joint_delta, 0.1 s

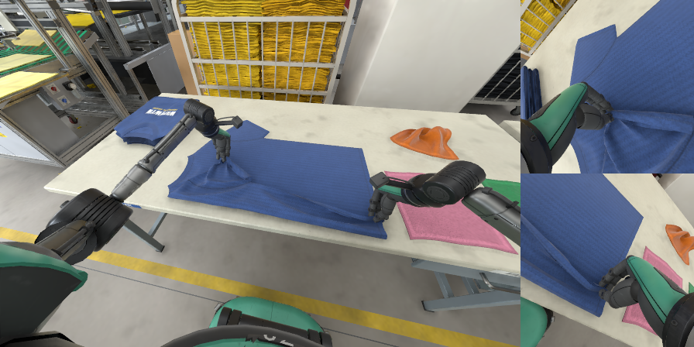R joints 28 61 -32 122 48 -81 43, 432 -247 829, -26 0 -96, 96 1 -26, 1, tips 16 36 124, 24 52 126, 5 52 125, -12 47 122, -28 88 110. L joints 47 34 -31 85 38 -85 22, 581 257 831, -27 -1 -96, -96 -1 27, 0, tips 14 -42 125, 20 -55 126, 4 -52 125, -12 -47 122, -28 -88 110. Torso joints 238. Base. Head 12 41. Camera 139 17 1286, 64 15 -75, 20 -98 -3

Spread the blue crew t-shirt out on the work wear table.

R500500499501491504501501t499497498i497511499m499514500r498519501l500493500 L497501502502498508500500t501507498i500492499m500485500r498480501l500507500 B500500500 E500500
